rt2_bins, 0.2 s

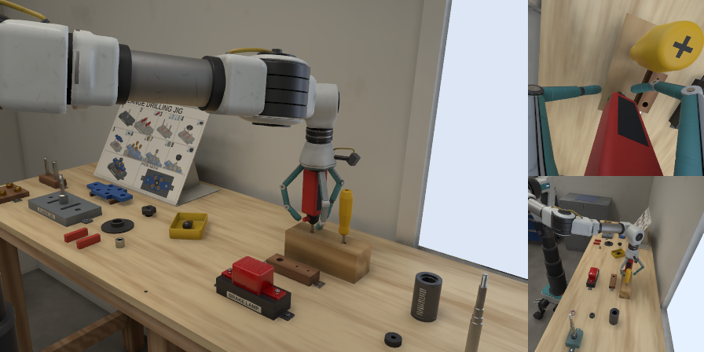R 699 -96 88, 0 0 -100, -100 -2 0, 61, tips 0 -37 184, 32 19 185, -32 18 185. Base. Camera -68 -851 567, 60 74 -32, 78 -62 2

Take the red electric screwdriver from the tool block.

0 126 128 130 128 128 103 166 128 128 128 128 128 128 128 128 128 128 128 128
